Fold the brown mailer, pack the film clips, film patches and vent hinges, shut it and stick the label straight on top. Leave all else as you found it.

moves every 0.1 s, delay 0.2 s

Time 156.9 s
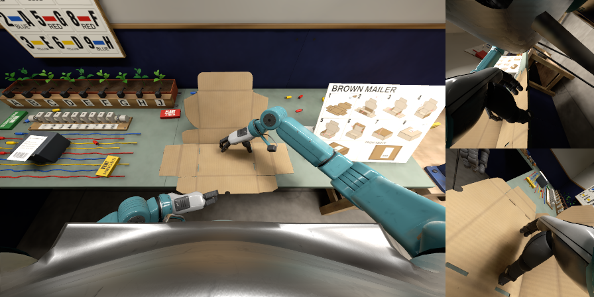C557 R515634336500600505400500507096t515488623i521605624m504606625e587589282 L486633284533586539409540489052t515486625i521420625m504419625e394592219 E500557

R500515499 L499517500516500500500
R500514499 L499515503517500500500
R501514499 L499510509517500501500
L498504514516500501500
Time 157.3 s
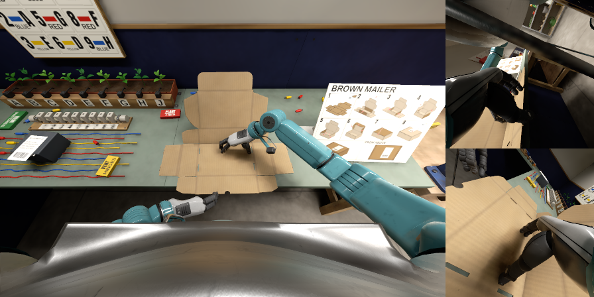C557 R515637336499600506400498506096t515487623i521605624m505605625e586590281 L486638285533577554409542497052t515486625i521420625m504419625e393591219 E500557

L499494511513500500500
Rt500502501m499502502 L500486504510500500500
Rm499503502 L500482502t499500500
Rt500503501 L500481504502500500500
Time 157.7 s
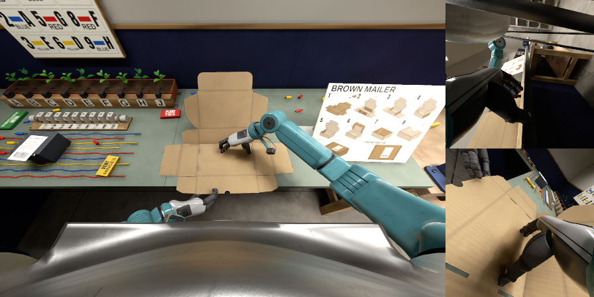C557 R515637336497600507400497506096t515486622i521605624m505605624e586590281 L486637290532563571409540506053t517487625i521420625m504419625e391590222 E500557

Rm499504501 L500481507
L500481509t496498499
Rt500503501 L500482512t495498499
Rm499504501 L500484513t494497499
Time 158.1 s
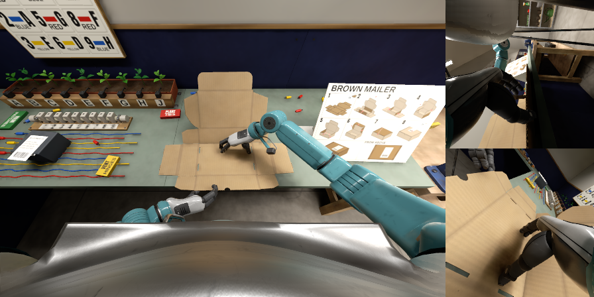C557 R515637336497600507400497507096t515487623i521605624m504605625e586590281 L486629292533562572409540507055t518489625i521420625m504419625e392590220 E500557

Rm499505501 L499486515t494496500
L499488516t493495500
L500492511
Rt499502501 Lt493494499
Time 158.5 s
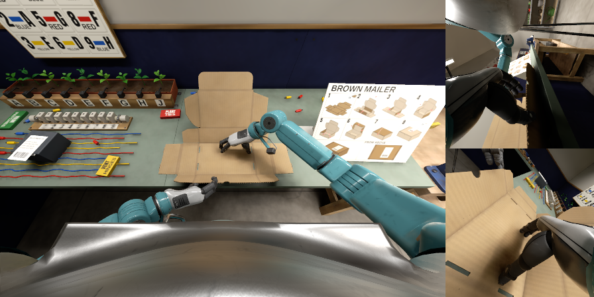C557 R515637336497600507400497507096t515488623i521605624m503606625e586590281 L486624296533562572409540507055t518490624i521420625m504419625e392591221 E500557

Lt493493499
Lt493493499
Rm501504500 Lt493494499
Lt493494499
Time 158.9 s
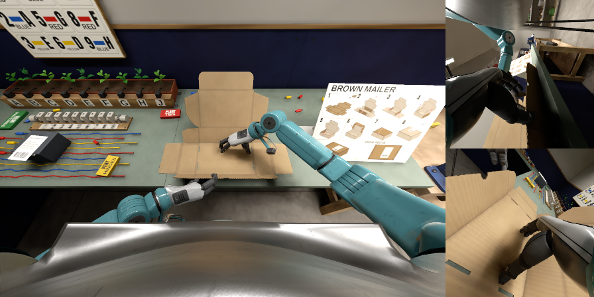C557 R515637336497600507400497507096t515489623i521605624m503606626e586590281 L486623298532562572409540506053t516488624i521420625m504419625e393591222 E500557

Rt499501500m502504500
hold
hold
Rm502504500 L497498510495498496500e501502503
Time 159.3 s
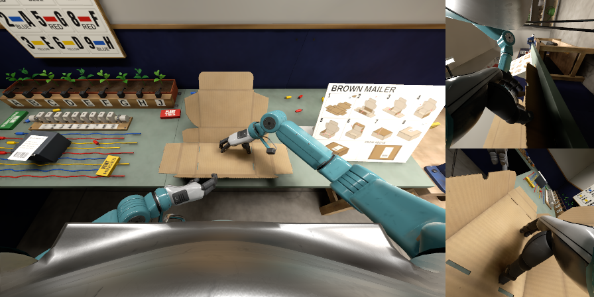C557 R515637336498600507400497507096t515488623i521605624m503607625e586590281 L486623298532562572409540506052t514487624i521420625m504419625e393591222 E500557

L495497518489495493500e503504506
Rt499501500 L496497520487493492500t496496500e509508503
L498497518487492492500t496499500e516512496
Rm502504501 L499497516486491492500t497501500
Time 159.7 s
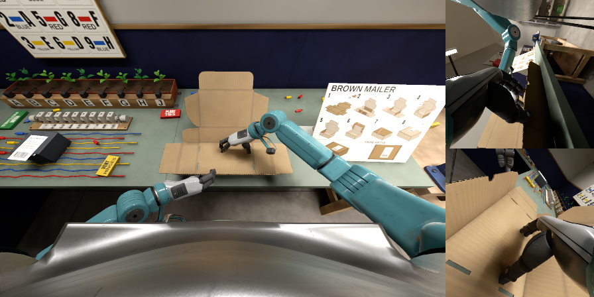C557 R515637337498600507400497508096t515488623i521605624m503607625e586590281 L484621302533567566412548495048t513482624i521420625m504419625e395593223 E500557

Rm503504501 L500497515486491492500t497502500
L500497516487491493500t498503500
R501513497 L499498517487490494500t498503500
Rt499502500m503503500 L499500518487489495500t498503500
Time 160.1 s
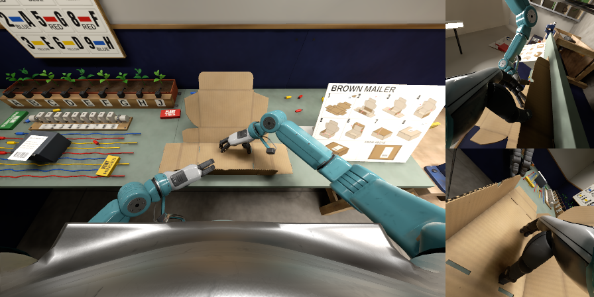C557 R515637337498600507400497508096t515488623i521605624m504607626e586590281 L484619307534575556420555474049t513483624i521420625m504419625e404599220 E500557

L500501518487488495500t498503500
Rt499503500 L499502518487488496500t498503500
L499503517487488497500
Rt500504501 L500505517487487497500e532510507
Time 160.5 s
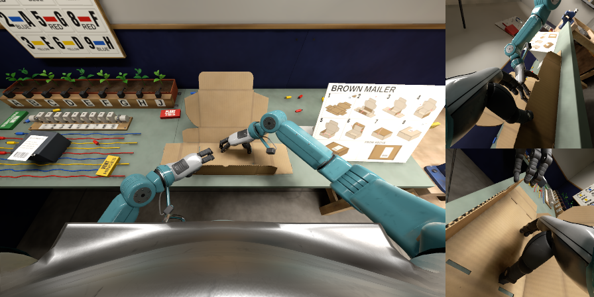C557 R515637337498600507400498508096t515488622i521605624m504607625e586590281 L484619313532582548429554454052t514487624i521420625m504419625e415604219 E500557

L500506518487487497500e526508512
Rm503501501 L499508520487487499500e520507518
L499510521487488500500t498498500e516505523
Rt499505501 L499513521486488501500t498497500e513504525
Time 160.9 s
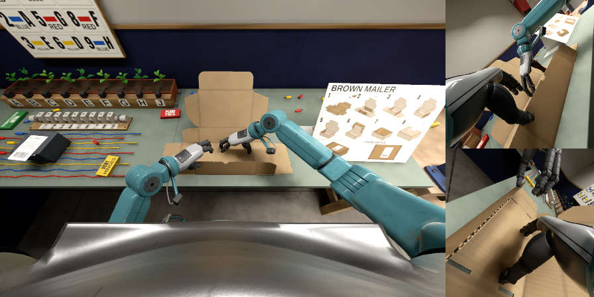C557 R515637337498600507400498508096t515488622i521605624m504608625e586590281 L484620320526589536444545431055t515489624i521420625m504419625e430609224 E500557

Rm503501501 L499515521486488501500e511503526
Rt499504501 L499518521487489501500t499496501e509502526
Rm503500501 L499519519488490502500e507501524
L499517513492493502500t500494500e504500515
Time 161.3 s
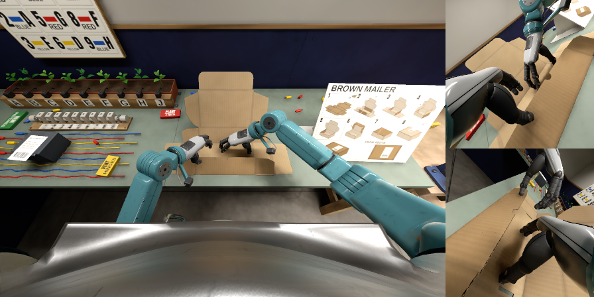C557 R515637337498600507400498508096t515489622i521605624m504608625e586590281 L483625328520595522457529414056t514491624i521420625m504419625e435611235 E500557

L499513505t499491500e497500502
Rm503499501 L499502490t499488500e481499492
L497491475t499487500e468497486
L496489463e470496473
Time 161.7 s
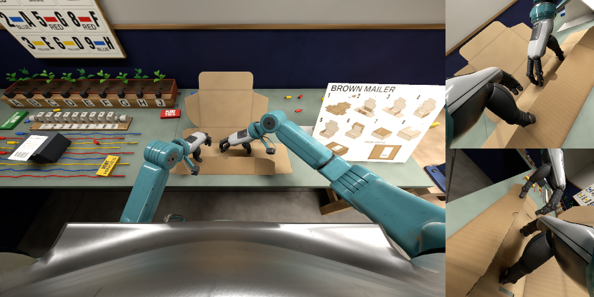C557 R515637337498600507400498508096t515488622i521605624m504607625e586590281 L482626328517598515462520410055t514490625i521420625m504419625e434610240 E500557

L493495457501500498500t500495499e479495462
L487505462498497498500
Rm503499501 L480512472495493498500t500500499
L475513485493489497500t500505500
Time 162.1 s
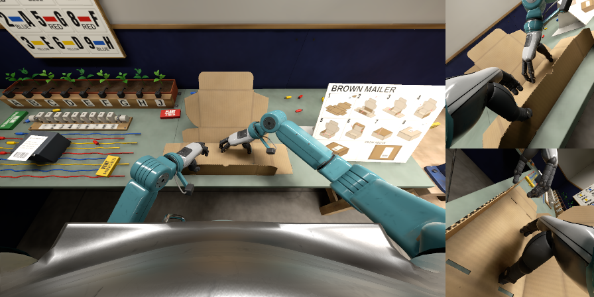C557 R515637337498600507400498508096t515488623i521605624m504607625e586590281 L479623312518597515464521409046t514480624i521420625m504419625e424608227 E500557

L474511494491487496500t501506501
Rm503498501 L482507499494491497500
hold
Rm502498501 Lt500501500
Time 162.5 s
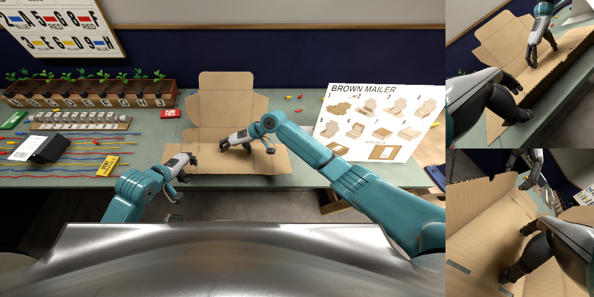C557 R515637336498600507400498508096t516488623i521605624m504607625e586590281 L470628307521597509480513403051t515486625i521420625m504419625e423607218 E500557

hold
hold
hold
Rm502497502
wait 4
Rm502497502
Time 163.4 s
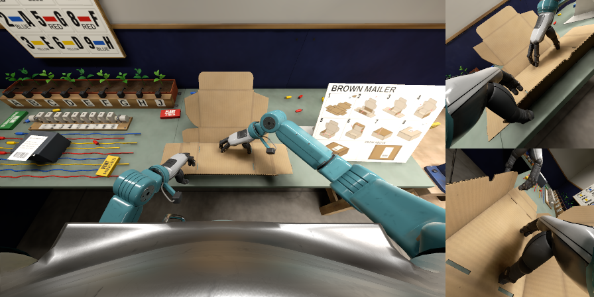C557 R515637336498600507400497508096t516488623i521605624m504607625e586590281 L470628307521597509480513403052t515487625i521420625m504419625e423607218 E500557

hold
Rt498505500
Rm502496502
hold
L500500501499500500500
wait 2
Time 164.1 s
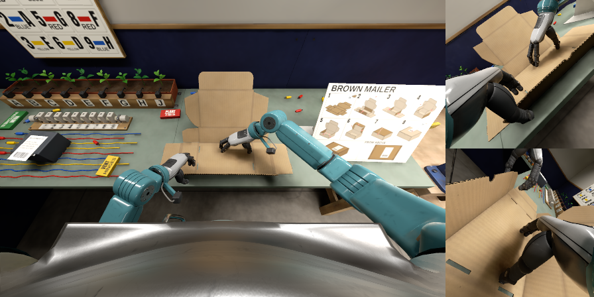C557 R515637336498600507400498508096t515489622i521605624m504607625e586590281 L470628307521597509480513403052t515487625i521420625m504419625e423607218 E500557

Rt499504501m502495501
L499501501
hold
hold
hold
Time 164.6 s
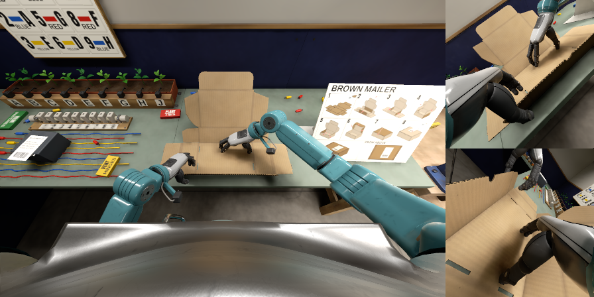C557 R515637336498600507400497508096t515488622i521605624m504606625e586590281 L470628307521597508480512403052t515487625i521420625m504419625e423607219 E500557

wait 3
L488501508498494496500t500502500i500498500m500498500
L477501516495489493500t500508500i500492500m500493500
L475501523493486493500t500513500i500487500m500487500
Rm503495502 L481500528493486495500t500513500i500487500m500487500
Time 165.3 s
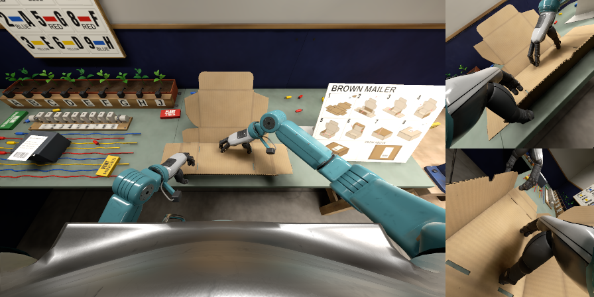C557 R515637336498600507400498508096t515488622i521605624m504607625e586590281 L467628309524597507486511402054t515488625i521418625m504418625e422607220 E500557

L489500531493485495500e511507531
L496501532492485496500t500505500e505504536
L503502530492485496500e504501537
L510502526493486496500e507500534
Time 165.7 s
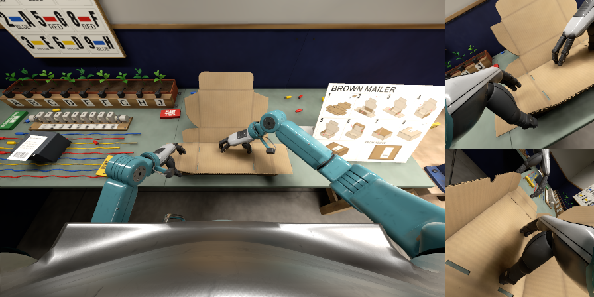C557 R515637336498600507400498508096t515488622i521605624m504607625e586590281 L460628320531595503507501400083t515502625i521404626m504404625e425609232 E500557

L519502519494486496500t501499500e508500529
L526502513495488497500t502498500e507499525
Rt500504501m502495503 L530502505497492498500e503498519
L528501498t503498500e503499510
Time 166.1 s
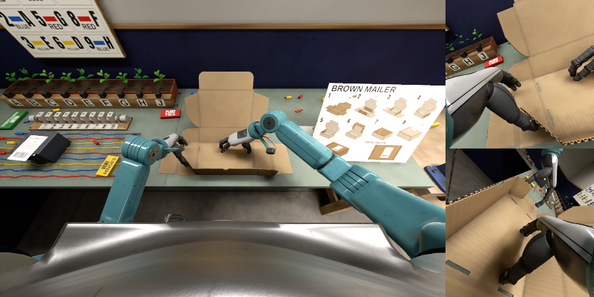C557 R515637336498600507400498508096t515488622i521605624m504607625e586590281 L466628329536593500527489404085t513504624i521404625m504404625e428609245 E500557

L505501499500500500500e494498503
L479500502501503500500
L465500501502506500500
Rm502496501 L463501496503508500500
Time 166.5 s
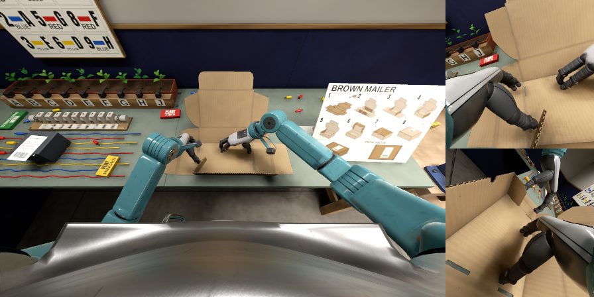C557 R515637336497600507400497508096t515489622i521605624m504606626e586590281 L471628330537593500531488406082t516501624i521404625m504404625e424608247 E500557

L463503493503507498500t499501500
L466504493502506496500
L478503496
Rt500505501 L492501499501501499500
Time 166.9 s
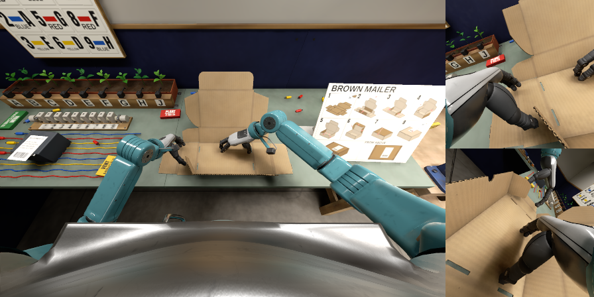C557 R515637336498600507400497507096t515488622i521605624m504606626e586590281 L456629327539592500521491403083t516502624i521404625m504404625e410604240 E500557

hold
Rm502496501
L500501501
hold
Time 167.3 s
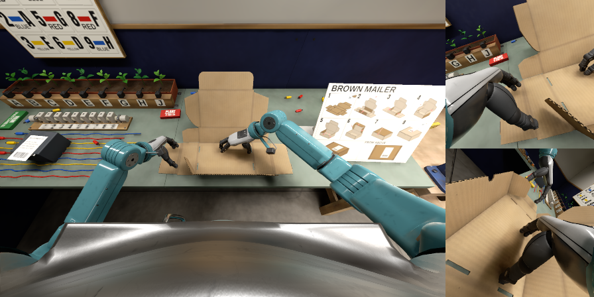C557 R515637336498600507400497507096t515489622i521605624m504607625e586590281 L453629327540591500519492402084t515503624i521404625m504404625e409603238 E500557

hold
L500502501
hold
L500501501
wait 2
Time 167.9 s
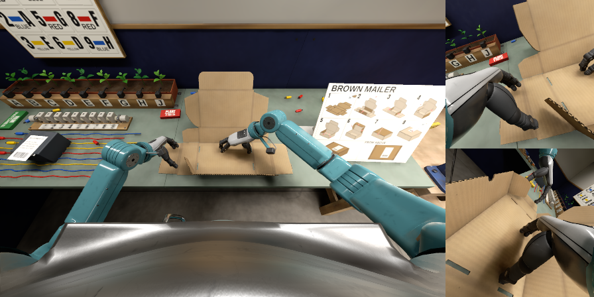C557 R515637336498600507400498507096t515488622i521605624m504607625e586590281 L453630327540591500519492402084t515503624i521404625m504404625e409603238 E500557

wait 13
Rm502495502
hold
L498500511501502499500t500506500i500494500m500494500
L495500529503507499500t500507500i500492500m500492500
L493499543504510499500t500506499m500494500
L492499547505511499500
L496500543506512499500
